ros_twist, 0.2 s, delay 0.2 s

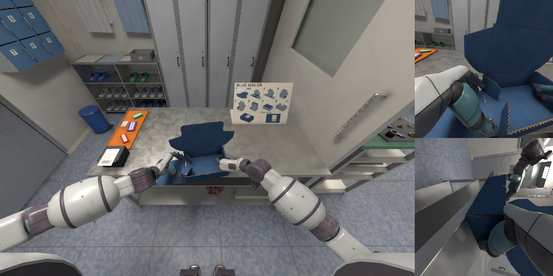R 590 -103 829, 80 6 -60, -7 100 1, 3, tips 21 49 152, 29 71 154, 6 74 154. L 531 145 844, 16 -60 -79, -98 -18 -6, 100, tips 24 2 153, 30 -118 154, 6 -119 155. Base. Head 0 48. Camera 125 0 1533, 67 0 -74, 0 -100 0

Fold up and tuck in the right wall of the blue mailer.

right_twist: {linear: {x: 0.000, y: 0.000, z: 0.000}, angular: {x: 0.00, y: 0.00, z: 0.00}}
right_gripper: {position: 0.000}
right_thumb: {thumb_x: 0.000, thumb_y: 0.000, thumb_z: 0.000}
right_index: {index_x: 0.000, index_y: 0.000, index_z: 0.000}
right_middle: {middle_x: 0.000, middle_y: 0.000, middle_z: 0.000}
left_twist: {linear: {x: -0.003, y: 0.011, z: 0.001}, angular: {x: 0.00, y: 0.00, z: 0.00}}
left_gripper: {position: 0.100}
left_thumb: {thumb_x: -0.005, thumb_y: -0.002, thumb_z: 0.000}
left_index: {index_x: 0.000, index_y: 0.000, index_z: 0.000}
left_middle: {middle_x: 0.000, middle_y: 0.000, middle_z: 0.000}
cmd_vel: {linear: {x: 0.000, y: 0.000}, angular: {z: 0.00}}
head: {pan: 0.00, tilt: 0.00}
